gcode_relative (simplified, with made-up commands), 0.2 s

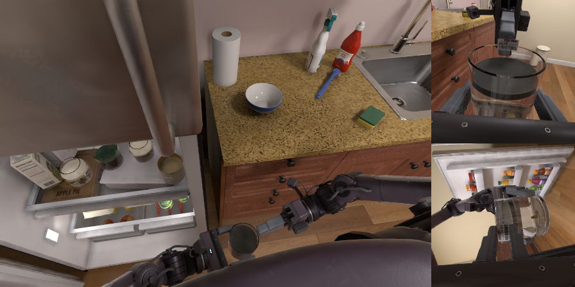R 252 -206 234, -1 98 -20, 0 -20 -98, 17. L 249 -157 178, 2 -98 -21, -100 -2 0, 82. Camera 123 -27 877, 56 -20 -80, -34 -94 0

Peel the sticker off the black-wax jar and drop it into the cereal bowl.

T1 G91 G1 X4.8 Y-20.3 Z4.4 A-0.7 B-0.9 C0.0 S15.8
T2 G91 G1 X0.0 Y0.0 Z0.0 A0.0 B0.0 C0.0 S71.9
